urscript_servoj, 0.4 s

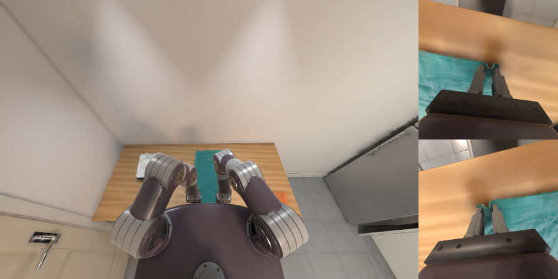R joints -25 91 23 84 0 -19 25, 274 -90 817, 0 0 -100, 0 100 0, 22. L joints -23 70 74 40 -6 -3 29, 274 98 818, -1 0 -100, 0 100 0, 21. Torso joints 985. Base. Head 0 52. Camera 18 0 1854, 62 0 -79, 0 -100 0
servoj([-0.4332, 1.5877, 0.4092, 1.4701, -0.0053, -0.3234, 0.4352]) # right
rq_move(197) # right
servoj([-0.3983, 1.2156, 1.2923, 0.6916, -0.1078, -0.0478, 0.5062]) # left
rq_move(197) # left
set_torso([0.985])
set_base([0.000, 0.000, 0.0000])
set_head([-0.0010, 0.9062])

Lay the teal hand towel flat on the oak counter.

servoj([-0.4051, 1.5884, 0.4139, 1.4724, 0.0166, -0.3262, 0.3862]) # right
rq_move(156) # right
servoj([-0.3573, 1.2138, 1.3027, 0.6889, -0.1212, -0.0528, 0.4777]) # left
rq_move(156) # left
set_base([0.000, 0.000, 0.0001])
